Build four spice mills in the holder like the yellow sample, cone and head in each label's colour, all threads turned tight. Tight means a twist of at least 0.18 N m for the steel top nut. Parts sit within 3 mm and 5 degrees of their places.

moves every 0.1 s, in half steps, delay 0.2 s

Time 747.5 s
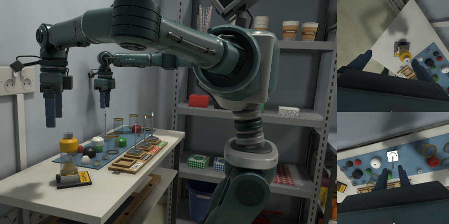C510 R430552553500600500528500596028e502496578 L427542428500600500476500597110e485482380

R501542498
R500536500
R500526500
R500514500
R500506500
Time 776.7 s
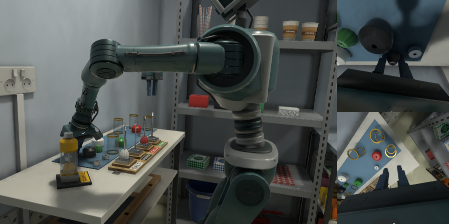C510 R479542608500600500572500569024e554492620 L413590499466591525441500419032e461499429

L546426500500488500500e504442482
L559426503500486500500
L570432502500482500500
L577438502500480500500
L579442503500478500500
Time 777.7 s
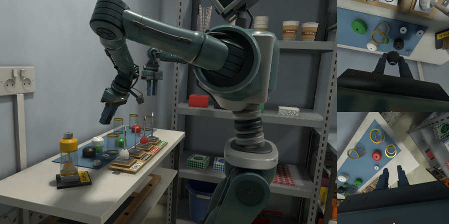C510 R479542608500600500572500569024e554492620 L446556499460591513469500405032e464475423

L592468503498482499500e508468542
L593478505498484499500e506474548
L586488504501488498500e506484548
L562506503501492498500e502496540
L536518500498494499500
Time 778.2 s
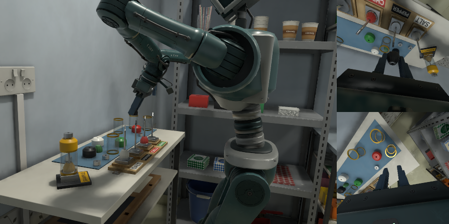C510 R479542608500600500572500569024e554492620 L472547500458590506486500401032e466466433

L514514501
hold
L500500500
hold
hold
L492502501
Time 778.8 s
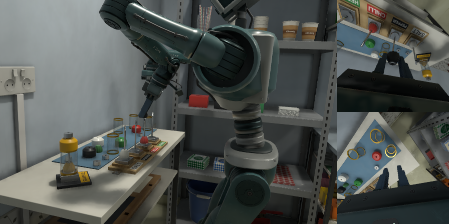C510 R479542608500600500572500569024e554492620 L479550500458591504490500401032e467466440

L482506501
L476506501
L476506501
L480508502
L486508502
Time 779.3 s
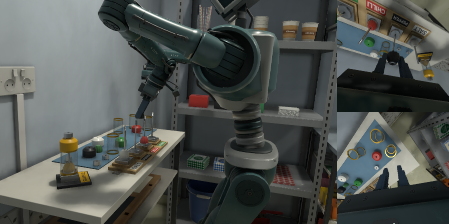C510 R479542608500600500572500569024e554492620 L475551500458591504490500401032e466467438

L494508501
L497510500
L500512500
L500518500
L500532500
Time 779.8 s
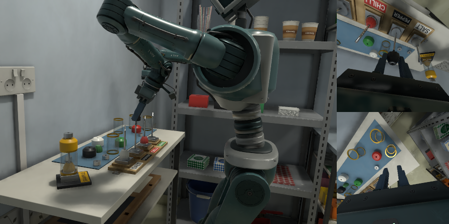C510 R479542608500600500572500569024e554492620 L472553501458591504490500401032e465469438

L500544500
L500560500e491536518
L500570500e491542521
L500572500e493548522
L500566500e494544518
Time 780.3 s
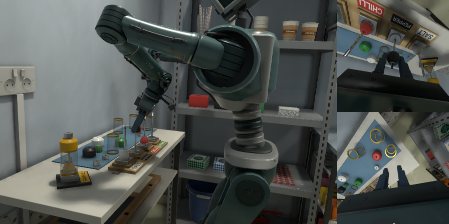C510 R479542608500600500572500569024e554492620 L472566501458591504490500401032e464476441

L500552500e496536515
L500538500e497526508
L500526500e498518503
L501516498e499512502
Le500504503
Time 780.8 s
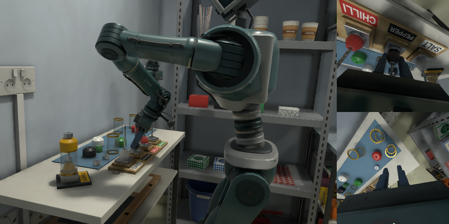C510 R479542608500600500572500569024e554492620 L472581501458591504490500401032e462487446

hold
hold
L502502501500500500515
hold
L500502500
hold
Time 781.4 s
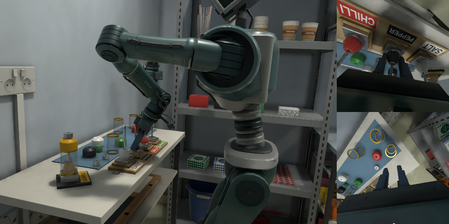C510 R479542608500600500572500569024e554492620 L472582501458590504490500401035e462488446

hold
hold
L500476500
L499452502500506500500
L484442508500530500500
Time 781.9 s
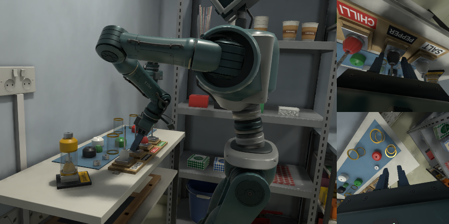C510 R479542608500600500572500569024e554492620 L472581500458591504490500401047e462489446

L468444515500556500500e506438447
L457458519500574500500e510444439
L453474521498584499500e511458437
L454484520498584499500e511468450
L458490518500580500503e514460476
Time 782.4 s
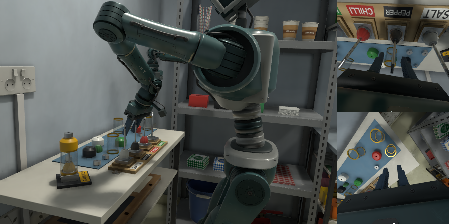C510 R479542608500600500572500569024e554492620 L465568504464591522447500415047e463475435

L468494515500568500500e517452508
L476496511500556500500e513462516
L477496510502548501500e502496497
L477498510502546501500e488540467
L478500508500550500500e480576448
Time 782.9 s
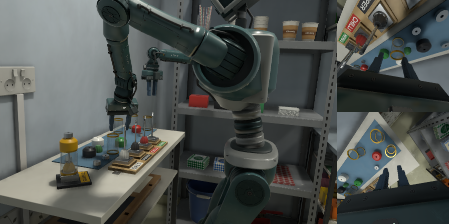C510 R479542608499600500572500569024e554492620 L455566508485591539407500465050e467465431

L477502507499554502500e480592454
L474502507499558502500e485596468
L468502508499564502500e487600490
L460504509500574500500e489596514
L453510508500578500500e492572549
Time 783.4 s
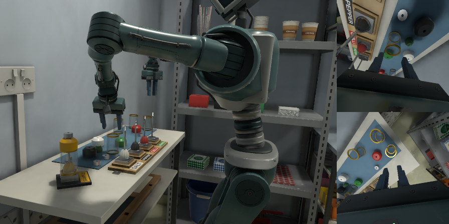C510 R479542608499600500572500569024e554492620 L448565511506591542401500514050e463484421

L446516511499578502500
L456528511500560503500
L475544506502534501500
L487552500499514502500
L494550498
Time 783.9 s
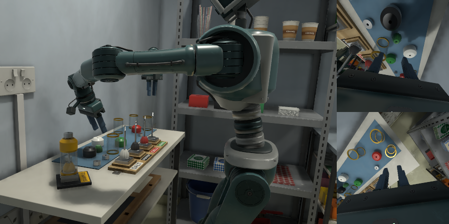C510 R479542608500600500572500569024e554492620 L436571514530590530428500570050e461502435

L498536499
hold
hold
hold
hold
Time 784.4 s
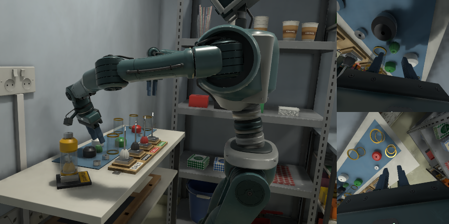C510 R479542608500600500572500569024e554492620 L435580513531591529431500572050e462509440

L500508500
L502516501
L502526501
L502532501
L502534501
L500528500
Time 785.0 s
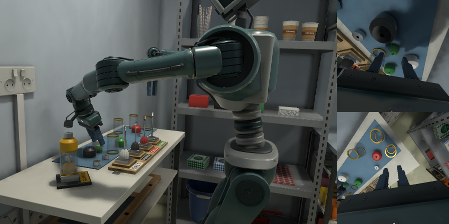C510 R479542608500600500572500569024e554492620 L435583514530591529431500572050e463510441

L500520500
L500512500
hold
hold
L500500500500500500460
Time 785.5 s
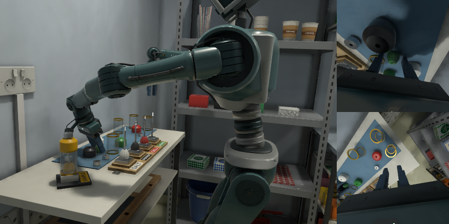C510 R479542608500600500572500569024e554492620 L436590514530591529431500572050e464514443

L498500499500500500460
L500500500500500500460
L500500500500500500463
hold
hold
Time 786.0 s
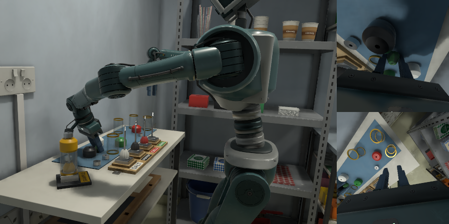C510 R479542608500600500572500569024e554492620 L436590514530591529431500572032e464514443

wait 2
L500478500
L500454500
L500430500
L502416501
L505422504
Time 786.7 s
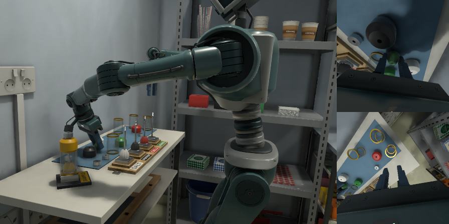C510 R479542608500600500572500569024e554492620 L436585514530591529431500572031e463511441

L512438507501502498500
L532450520501506498500
L553454536500510500500e498466509
L568458546500514500500
L574462551500518500500
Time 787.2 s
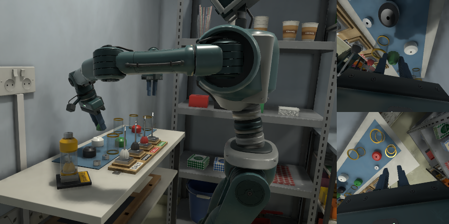C510 R479542608500600500572500569024e554492620 L439566516531591529432500573031e461502437

L574464551500520500500
L576466552500520500500
L579468552501520498500
L579472552501520498500
L576474552500518500500
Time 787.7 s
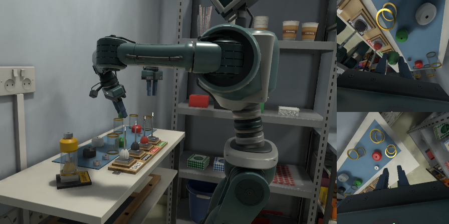C510 R479542608500600500572500569024e554492620 L459555529535591523445500584031e462495445

L573480550500514500500
L557492537500510500500
L537502524
L516504512501502498500
hold
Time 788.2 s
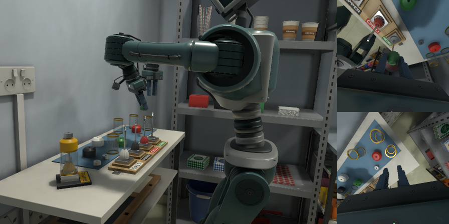C510 R479542608500600500572500569024e554492620 L479550542538591517459500591031e464492458

hold
L500498500
hold
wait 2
L508500503
L518498506
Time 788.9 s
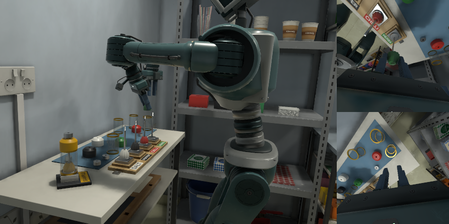C510 R479542608500600500572500569024e554492620 L481550544539590517460500591031e465493459

L525500510
L523504510e504492514
L518508506e504494508
L512508504
L506508502
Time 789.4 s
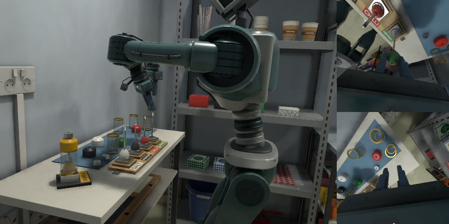C510 R479542608500600500572500569024e554492620 L486551546539591517460500591031e466492461

L502510501
L502514501
L500518500
L500532500
L498546499
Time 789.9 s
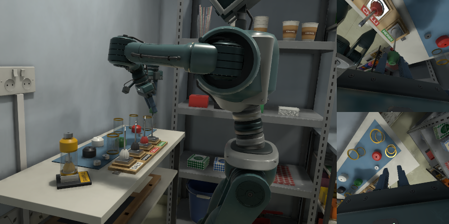C510 R479542608500600500572500569024e554493620 L488554547539590517460500591031e466493462

L500560500
L499570502
L500572500
L500566500
L501554498
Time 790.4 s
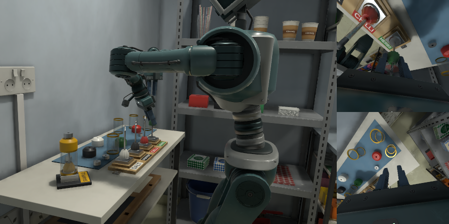C510 R479542608500600500572500569024e554493620 L488569547539590517460500591031e467501463

L498538499
L498524499
L500516500
hold
hold
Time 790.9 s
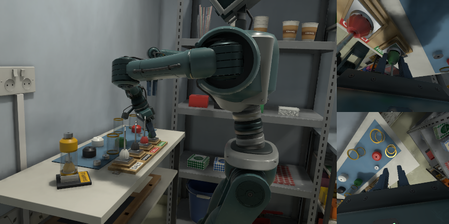C510 R479542608500600500572500569024e554493620 L488581546539590517460500591031e468509465

L500500500500500500516
hold
hold
hold
hold
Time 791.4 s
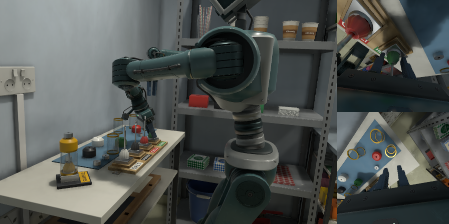C510 R479542608500600500572500569024e554493620 L488581546539590517460500591047e468509465

hold
R498516503500492500540 L483490492499500502500
R493536505500486500540 L462478480
R488556509500478500538 L440470466498502503500
R485570509500472500500 L427468453498502506500
R485576509500468500500 L422466444498502506500
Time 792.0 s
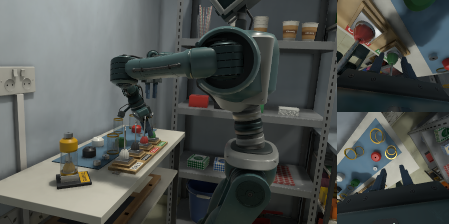C510 R478547609500600500567500574041e553494620 L482578543538591517460500592047e467508463

R487574510500470500500 L423466437497504508500
R490556510500478500500 L425468433497504508500e486466456
R492536507500484500500 L429470431497504508500e489470453
R498518503 L433470427495504509500e490474451
R500506500 L437472425495504509500e492476448
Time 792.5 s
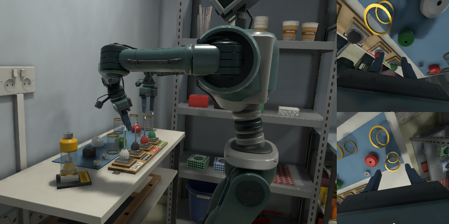C510 R474565611500600500546500589066e549500619 L461569527532594513463500593047e463500450

L439470422495504509500e496476443
L442470419495504509500e499474443
L446470417495504509500
L451472413494504511500
L455472411496504512500
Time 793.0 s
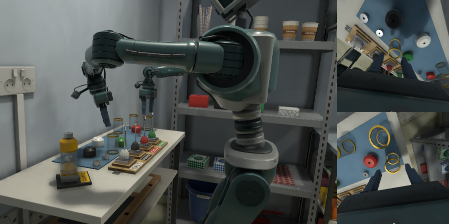C510 R474567611500600500544500590066e549500618 L443561505524597509466500594047e461493435

L458472408497504510500
L463472408495504509500
L466472407495504509500
L472474407497506510500e522482433
L477474403497504510500e526478434
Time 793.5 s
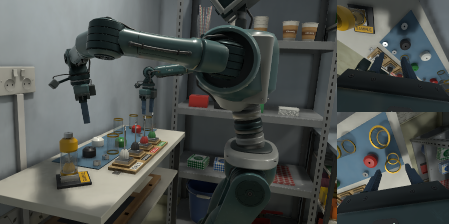C510 R474567611500600500544500590066e549500618 L432553480514599505470500595047e464487416

L481476401495504509500
L486478402497504508500
L491478401497504508500
L495478399497502508500
L501482402498502506500
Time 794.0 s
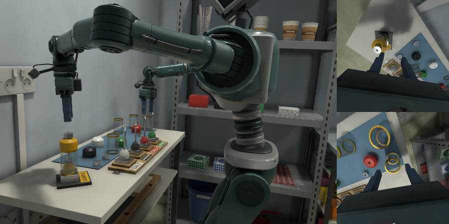C510 R474567611500600500544500590066e549500618 L426546453505600502474500597047e471484397

L506484408499502504500
L507492427498502503500
L507500452
L506502477499500502500
hold
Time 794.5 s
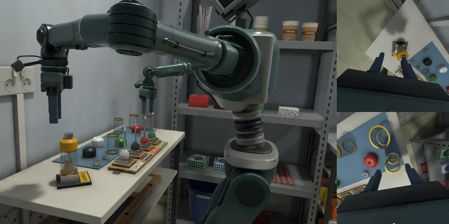C510 R474567611500600500544500590066e549500618 L427542429500600500476500597047e483485381

hold
L499500502
R500502500
R500510500
R499518502
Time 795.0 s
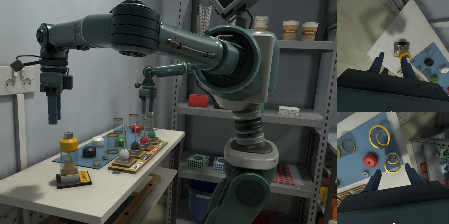C510 R474567611500600500544500590066e549500618 L427542428500600500476500597047e485486379

R499530502
R500538500
R500536500
R499530502
R500522500
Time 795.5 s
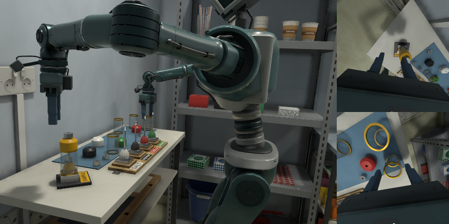C510 R474574611500600500544500590066e548503618 L427542428500600500476500597047e485486379

R500514500
hold
hold
R500500500500500500478
hold
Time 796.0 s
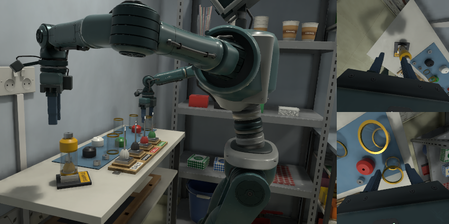C510 R474579612500600500544500590066e547505617 L427542428500600500476500597047e485486379

hold
hold
hold
hold
R500500500500500500494
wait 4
R502480491
R500458480
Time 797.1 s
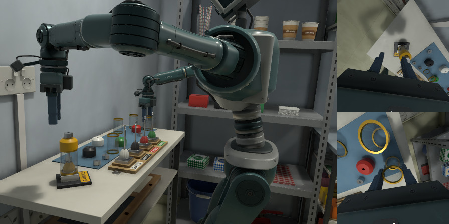C510 R474579612500600500544500590048e547505617 L427542428500600500476500597047e485486379

R502442458
R505434438
R505434425e493474499
R505438420e487472497
R504444417
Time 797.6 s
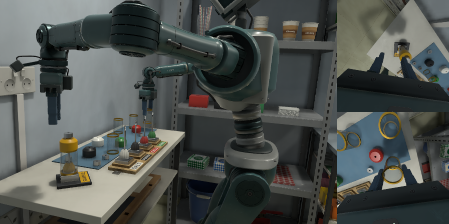C510 R475565601500600500544500590048e548501618 L427542428500600500476500597047e485486379

R506448415
R505450413
R505450413
R505452410
R505456410
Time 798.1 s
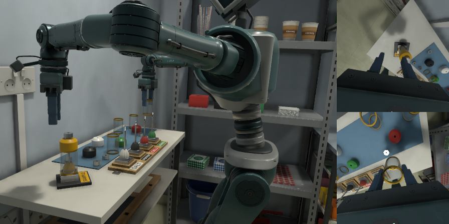C510 R476550577500600500544500590048e542495616 L427542428500600500476500597047e485486379

R507460411
R506464415
R505480432
R502494456
R500498477
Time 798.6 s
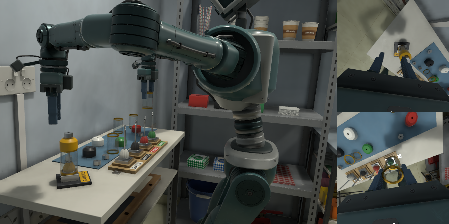C510 R478539553500600500544500590048e530490610 L427542428500600500476500597047e485486379

Re498492499
R500500500
hold
hold
hold
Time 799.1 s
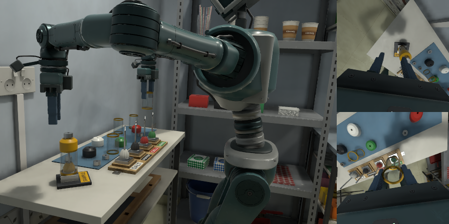C510 R478538549500600500544500590048e526489607 L427542428500600500476500597047e485486379

R514506496
R527514488
R528524487
R523534490
R516550492
R509562495
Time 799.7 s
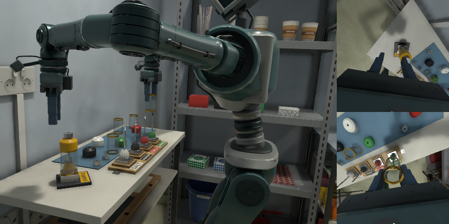C510 R483542547500600500544500590048e527490608 L427542428500600500476500597047e485486379

R504570498
R501574498
R500568500
R502558501
R500542500
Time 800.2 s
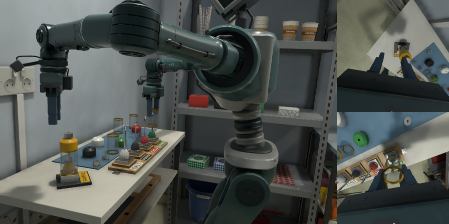C510 R485559545500600500544500590048e527499608 L427542428500600500476500597047e485486379

R500528500
R500520500
R500516500
R500510500
R500508500
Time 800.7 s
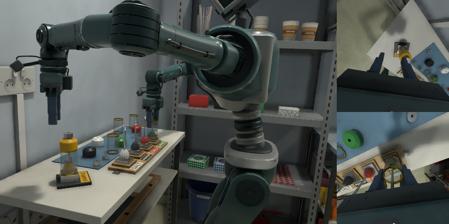C510 R485570546500600500544500590048e527504608 L427542428500600500476500597047e485486379

hold
hold
R500502500500500500515
hold
hold
